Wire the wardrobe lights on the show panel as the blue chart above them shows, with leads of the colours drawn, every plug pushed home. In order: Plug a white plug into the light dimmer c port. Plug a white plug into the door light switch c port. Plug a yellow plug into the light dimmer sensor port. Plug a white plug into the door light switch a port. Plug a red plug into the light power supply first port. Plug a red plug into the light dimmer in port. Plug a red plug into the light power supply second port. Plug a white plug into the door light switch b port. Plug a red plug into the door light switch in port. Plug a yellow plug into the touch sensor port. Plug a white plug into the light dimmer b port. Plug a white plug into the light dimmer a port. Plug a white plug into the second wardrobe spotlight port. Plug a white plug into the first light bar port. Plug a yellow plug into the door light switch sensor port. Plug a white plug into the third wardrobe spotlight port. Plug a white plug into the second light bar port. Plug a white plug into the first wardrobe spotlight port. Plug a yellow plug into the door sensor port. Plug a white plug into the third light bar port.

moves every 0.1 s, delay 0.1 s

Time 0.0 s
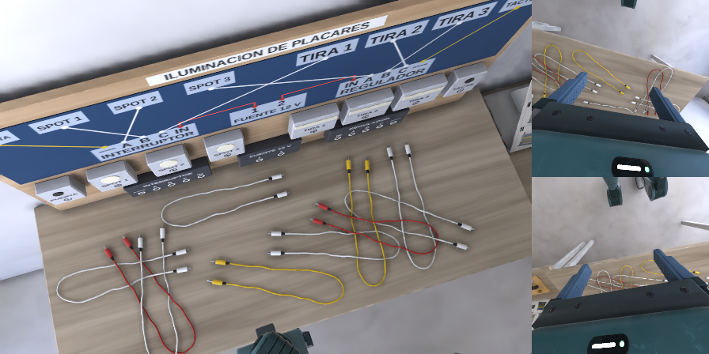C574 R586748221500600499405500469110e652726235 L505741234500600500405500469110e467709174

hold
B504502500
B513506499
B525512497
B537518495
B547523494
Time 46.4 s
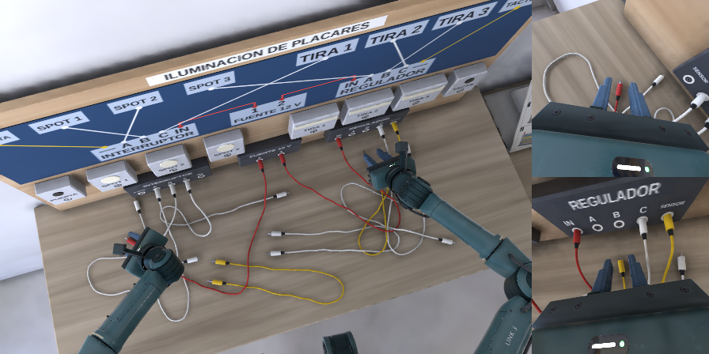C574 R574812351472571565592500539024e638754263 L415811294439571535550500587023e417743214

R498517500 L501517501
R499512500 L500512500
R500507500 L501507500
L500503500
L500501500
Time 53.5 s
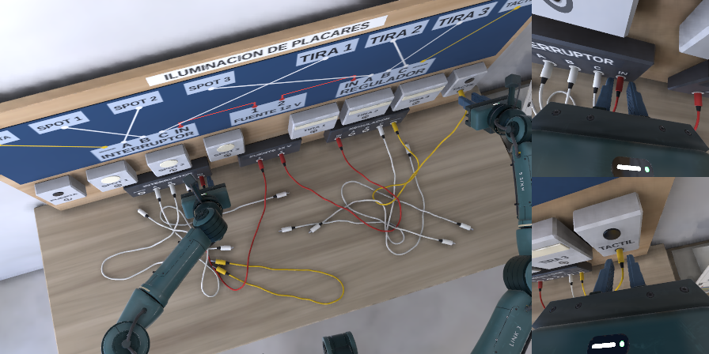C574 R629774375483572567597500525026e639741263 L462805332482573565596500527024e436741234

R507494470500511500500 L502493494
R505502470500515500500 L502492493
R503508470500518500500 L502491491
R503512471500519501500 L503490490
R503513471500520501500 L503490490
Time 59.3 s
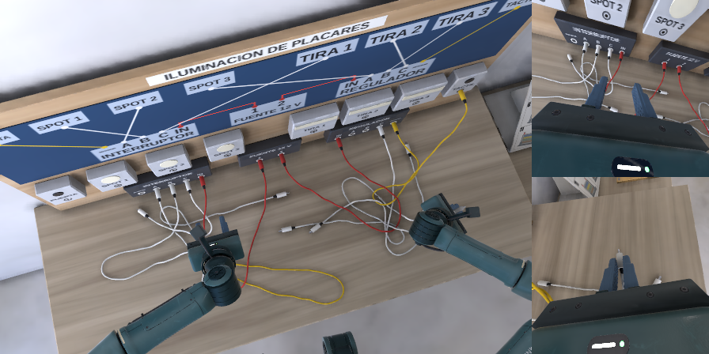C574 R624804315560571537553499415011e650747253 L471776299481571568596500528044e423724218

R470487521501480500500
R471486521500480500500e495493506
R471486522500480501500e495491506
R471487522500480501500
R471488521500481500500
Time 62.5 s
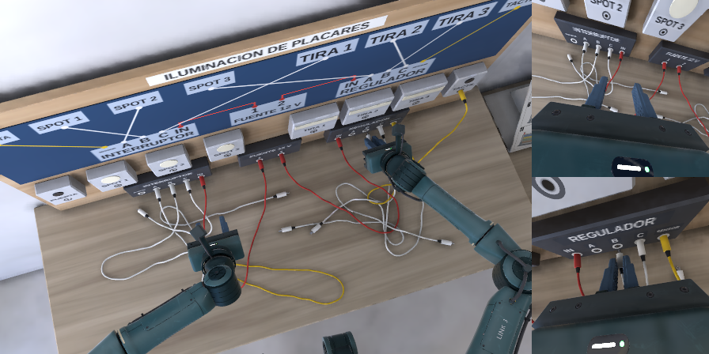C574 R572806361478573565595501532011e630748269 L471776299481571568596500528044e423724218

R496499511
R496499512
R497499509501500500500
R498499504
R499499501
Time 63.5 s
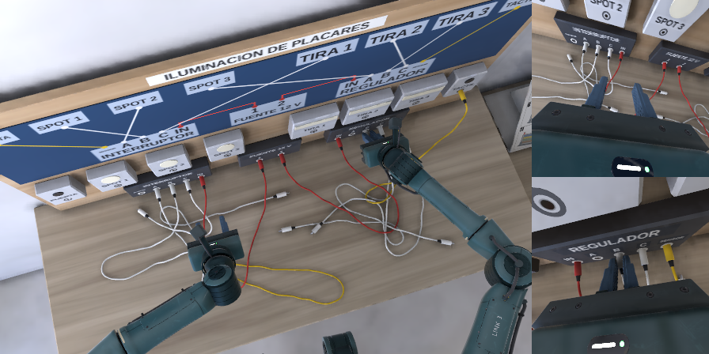C574 R572806364478573564595500532011e628748270 L471776300481571568596500528044e423724218

R499498499501500500513
R501500499500500500500
hold
hold
R501498498 L499501500
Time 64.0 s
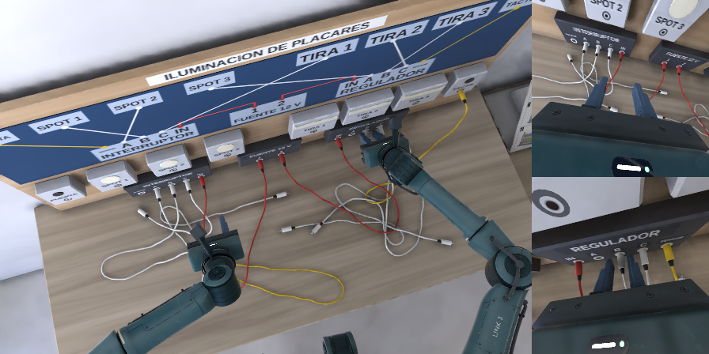C574 R572806364478573565595500532024e628748270 L471776299481571568596500528044e423724218

R501495495500499500500 L496502500500499500500
R503488489500497500500 L492503501500498500500
R505482483500496500520e519488489 L488505502500496500500
R502481478500493500500 L484507502500495500500
R496484476500491500500 L480509502500494500500
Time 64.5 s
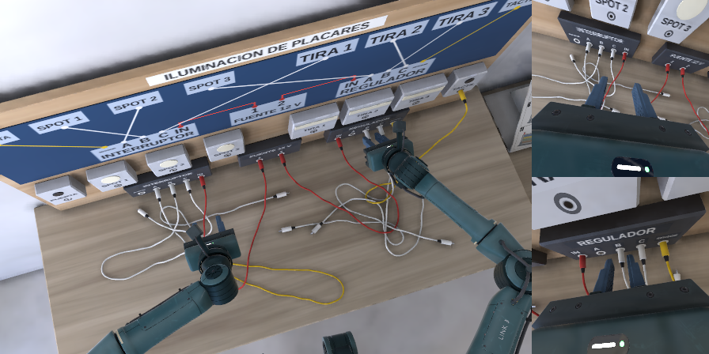C574 R573800359475573564593500536030e635744266 L468778300478571567595500531044e422725217

R488490475500488500500 L476511503500493500500
R480494475500484500500 L474512503500492501500
R474499475500482500500 L473512503500491500500
R472501475500481500500 L472513503500491500500e497504496
R471502475500481501500e501499500 L472513503501491500500
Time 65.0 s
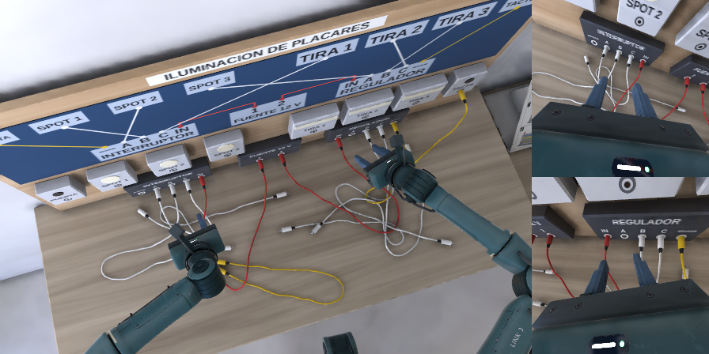C574 R564797345460573556581500559044e639744263 L455784302469571563590500544044e419729215

R471502475500481501500e499498501 L473511504501492500500
R470501475501481500500e496500503 L473512504500492500500
R470503475500481500500 L472513503500492500500
R471502474500481500500 L472513503500491500500
R471502474500481500500 L472512503500491500500
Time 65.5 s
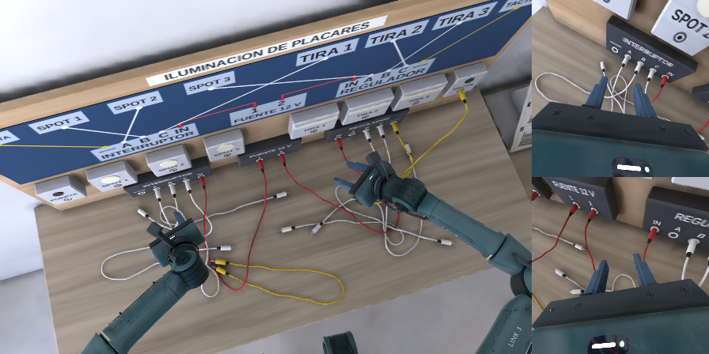C574 R549798333443572539557500582044e637745264 L440790303460571558582500557044e418732214

R470501474500481501500 L473512503500491500500
R471502474500481501500 L473513503500492500500
R472502474500481500500 L475513504500493500500
R472502474500481500500 L478512506500493500500
R471502474500480501500 L482513508500494500500
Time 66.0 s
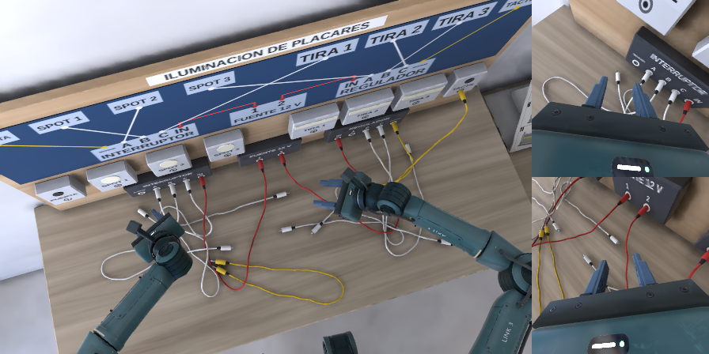C574 R534798319433572518526500597044e632748268 L426797305452571551573500568044e418736215

R472502474500481501500 L486513509500496501500
R472503475500481500500 L490513510500498501500
R474504476500482500500 L493512510501499500500e506505509
R479509480500483500500 L495511510e506502508
R485515486500485501500 L497509509e505502506
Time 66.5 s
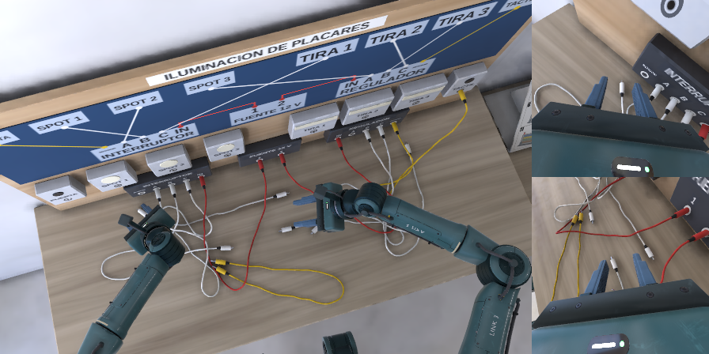C574 R519800306430571495492500600044e622753273 L420804310448570549569500573044e421739219

R492517492500489501500 L499506506e504505506
R497515497500494500500 L500504504
R500510500500497500500 L500502502
R500505500
hold
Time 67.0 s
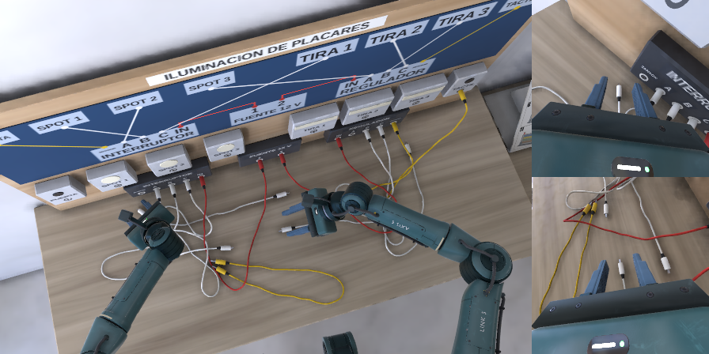C574 R517807303431570484478500598044e618757273 L420806313449570549569500572044e422741221

hold
hold
R500501500500500500480 L499500500499500500482
R501504500 L500504501498500498500
R501508499 L501508502497500497500
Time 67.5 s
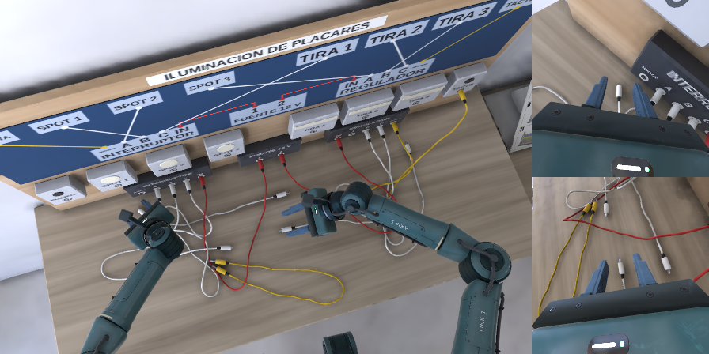C574 R516807303431570485478500598035e618757273 L420806313449571548569500572039e422741221

R501514498500500499500 L503515502495499495500
R501519497 L503520502494499493500
R501520497 L503521502495500494500
R501517498 L501517501497500497500
R501512499 L501511500
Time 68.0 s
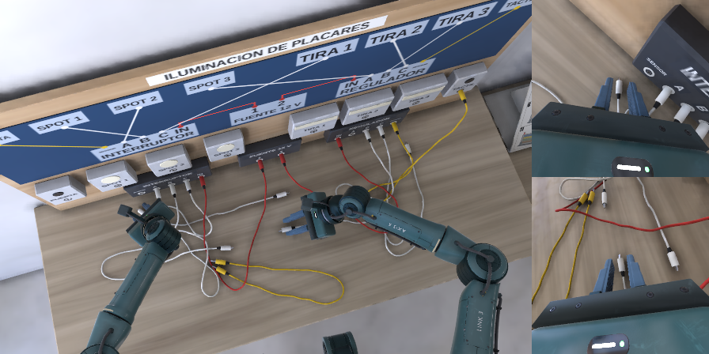C574 R517815302431571484478500598024e618761273 L421815314455579542568500573026e425745224

R500507500 L501506500
L500503500
R500501500
hold
R500500500500500500476 L500500500500500499474
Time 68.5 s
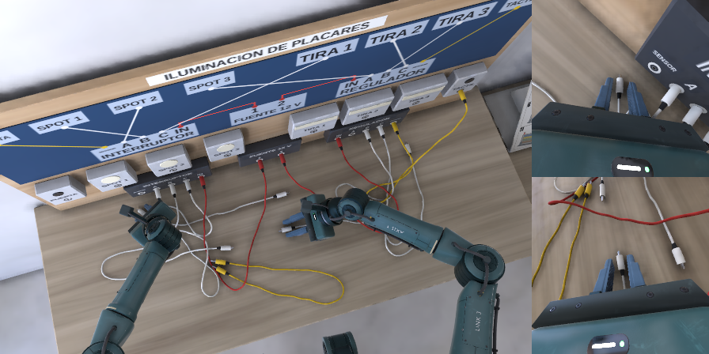C574 R517818302431571484478500598024e618762272 L421817314455579541568500573026e425746224

hold
hold
hold
hold
hold
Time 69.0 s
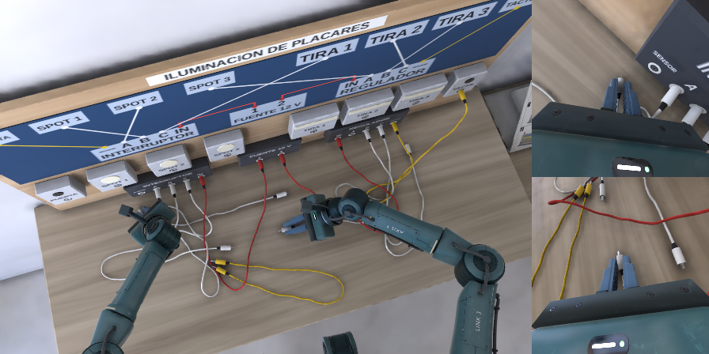C574 R517818302431571484478500598010e618762272 L421817314456580541568500573011e425746224

R500499500
R500495500500501500500 L500499499
R501490501500503500500 L501497497500501501500
R503485503500507500500 L501494495500502501500
R506481506500511500500e513483499 L502492493500503501500
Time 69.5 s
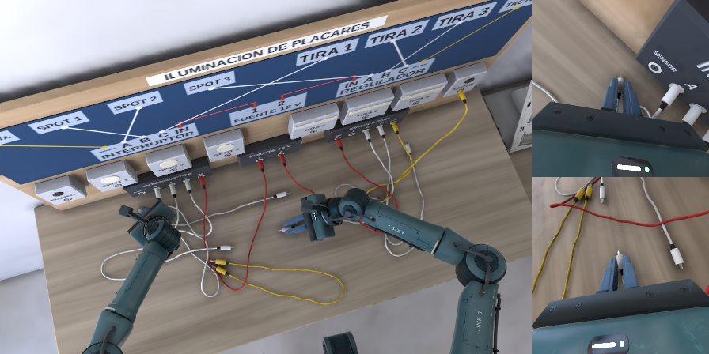C574 R517815302431571487481500598010e619760272 L421817313456579542569500573011e424745223

R512482511500514500500 L503489491501503500500
R518486516500516500500 L505487490501504500500
R522491520500518500500 L507485491501505501500
R524493522500519500500 L510483493501506501500e494488492
R525494522500519500500 L514481495501506501500
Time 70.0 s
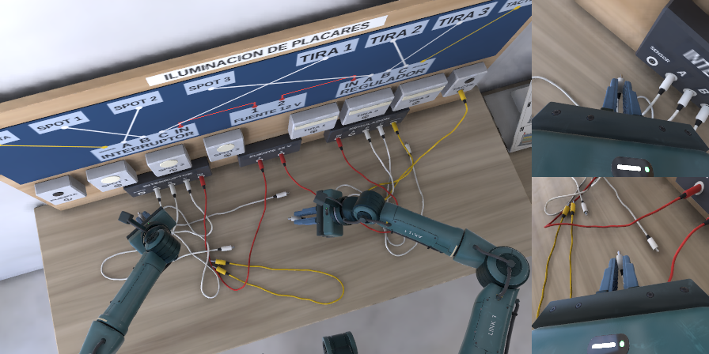C574 R525808310430571506509500600010e629752269 L424810309458578546574500567011e419741218

R525494522500519500500 L517479498501507501500
R524494522500519500500 L519478501501508501500
R524494522500519500500 L521477504501508501500
R525494522500519500500 L522475505501508501500
R525494522501519500500 L523476504501508501500
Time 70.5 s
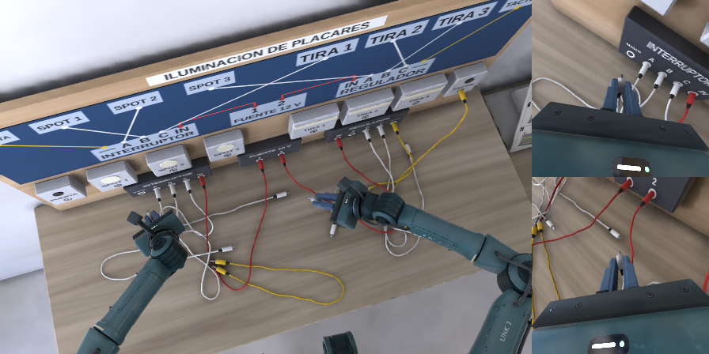C574 R538805321436571529542500591010e636748265 L433799309463576553582500557011e419735216

R525494522501519500500e508491495 L523476504502508501500
R525494522500519500500 L523477504502508501500
R525494522500519500500 L522476504502508501500e503487501
R525494522500519500500 L522476504502508501500e504486502
R526493522500519500500 L520478505502508501500
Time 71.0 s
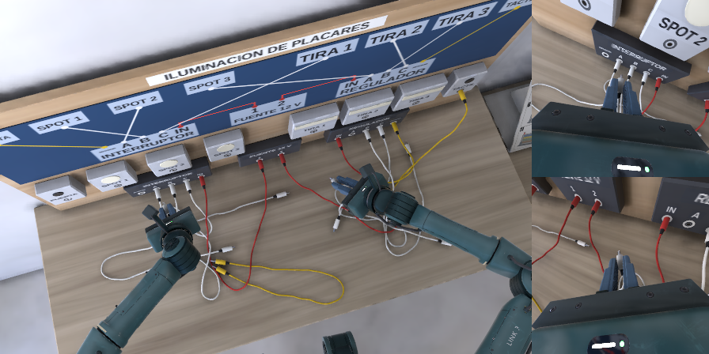C574 R551802332450571549569499572010e639745263 L445786311470574561590500544011e420729217

R525494522500520500500 L518481507501508501500
R524495521500519500500 L513485510501507500500
R522496521500518501500 L509488512501506500500
R518500522500517501500 L503492514502505500500
R510507523500515500500 L500495515502505500500
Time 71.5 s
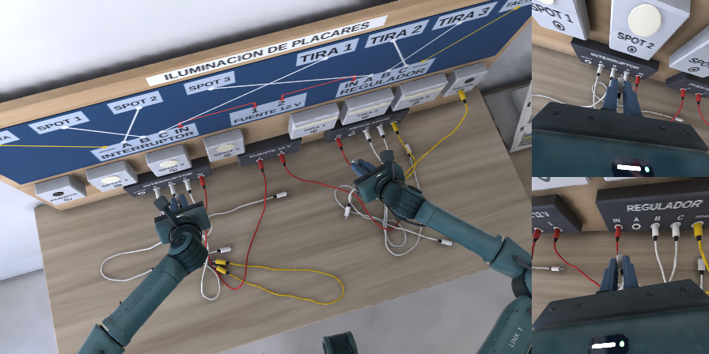C574 R564799344468571563589500545010e639746264 L452778315477572565595500533011e422727219

R502512523500512499500 L497498514501504500500
R497515522500509500500 L497499512
R497514517501506500500 L497500508500501500500
R497509511501504500500 L499500505
R498504505 L499500502501501500500
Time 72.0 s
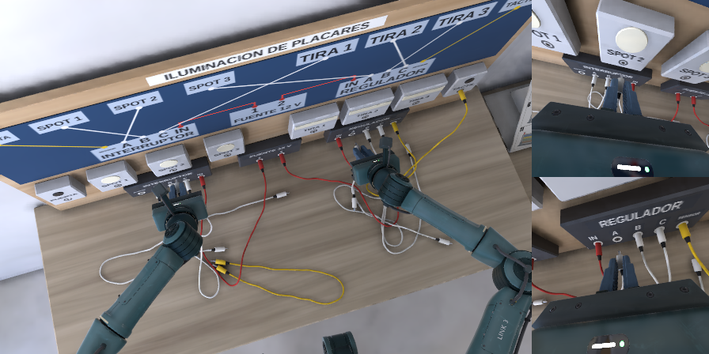C574 R564805354480571568596500529010e630749269 L451777321481571567596500528011e424728220

R500501502500501500500
R500500500 L500501500500500501500
L500500500
hold
hold
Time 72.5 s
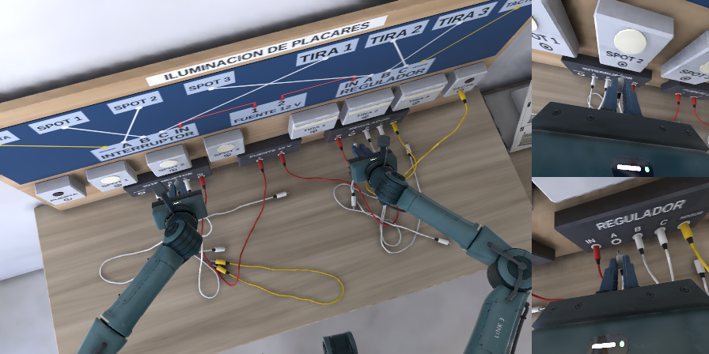C574 R564806355481571568596500527010e630749269 L451777322480571568596500528011e424728221

hold
hold
hold
hold
R499500502 L499501502
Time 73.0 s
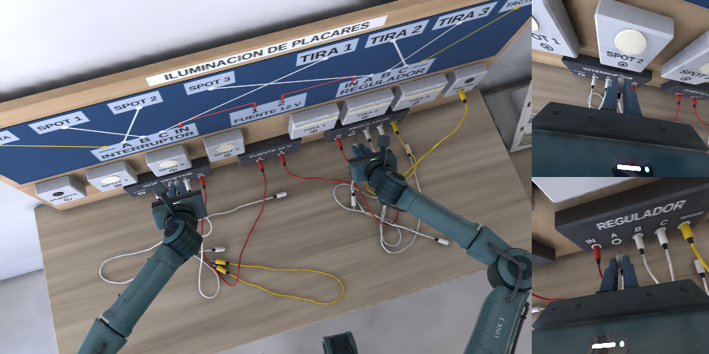C574 R564806355481571568596500527010e630749269 L451777322480571568596500528011e424728220

R499500505500499501500 L499501505501501499500
R497500508 L498502508
R497500509500499500500 L497502510501501500500
R496499510501499500500 L496501511
R497499511 L496501511
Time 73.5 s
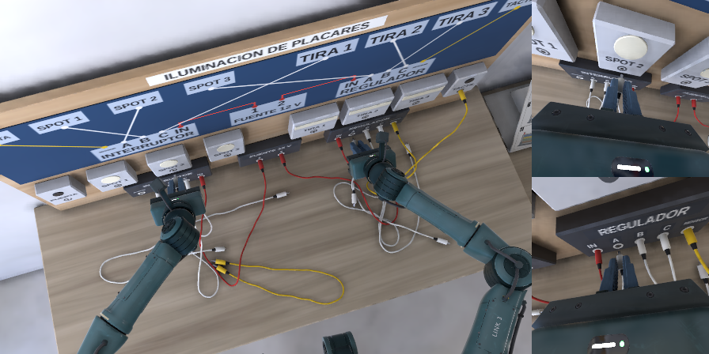C574 R563806358480571568596500529010e627750271 L450778325481570569596500526011e425729222

R497500511 L497500511
R496500511 L497500511
R496500512e490496505 L497500512501501500500
R496500512e492497504 L497500512e505497505
R497500507 L498500509e503498503
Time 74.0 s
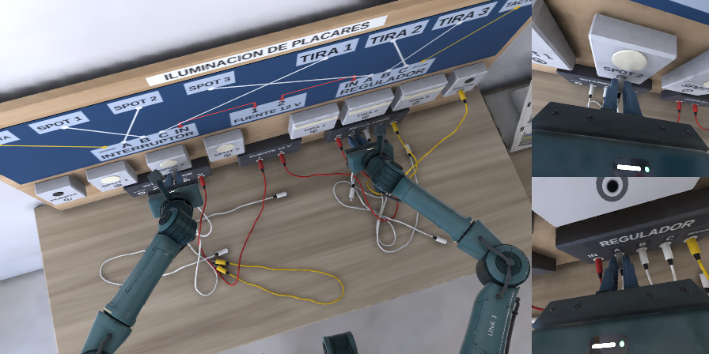C574 R562806362480571567596500529011e623749272 L448778329482571568597500526011e427730225

R498500504 L500499505
R499500502 L500499503
R499500500 L501499501
L501499500
hold
